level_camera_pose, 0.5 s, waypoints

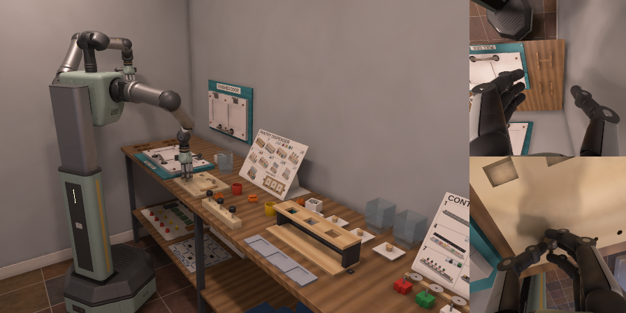R -274 758 1888, 2 100 -5, 35 -6 -93, 14, tips 0 -9 141, 23 4 142, 0 23 148, -23 3 142. L -732 347 2546, 0 100 -1, -45 1 90, 76, tips 0 48 145, 23 -46 147, 0 -46 146, -23 -46 147. Base. Camera 1619, 0 32 95, 100 0 0
R431689722502600495535494407014t500500500i500500500m500500500r500500500 L317587886500600499455501590076t500500500i500500500m500500500r500500500 B500500500

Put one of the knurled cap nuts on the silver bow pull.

R429677726502600495544495410000t500503500i500503502m500483494r500503502
